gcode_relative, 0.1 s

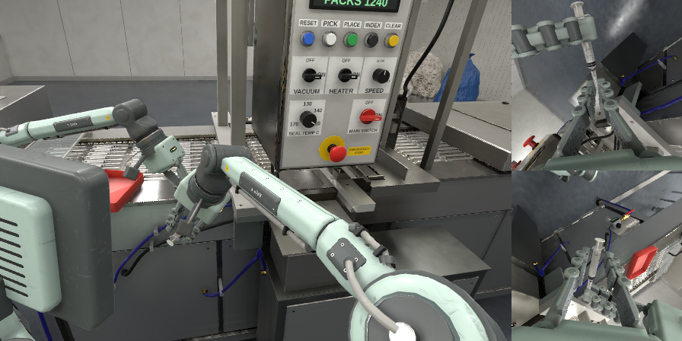R 406 32 1036, 5 54 -84, -18 83 53, 28. L 486 57 1049, 20 -52 -83, -4 84 -54, 5. Camera 58 -368 1446, 75 47 -46, 55 -83 4

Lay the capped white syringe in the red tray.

T1 G91 G1 X-0.5 Y-3.9 Z5.0
T2 G91 G1 X0.0 Y0.0 Z0.0 A0.0 B0.0 C0.0 S0.0
